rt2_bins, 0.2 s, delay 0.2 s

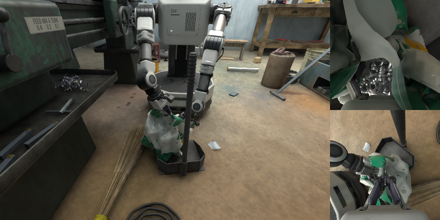R 646 -35 292, -2 50 -86, 79 -52 -32, 1. L 563 -20 129, 12 -57 -81, 93 34 -10, 96. Camera 1303 -1 733, -85 -8 -52, -10 100 0

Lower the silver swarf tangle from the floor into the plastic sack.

0 128 128 128 128 128 128 255 127 135 137 127 128 128 0
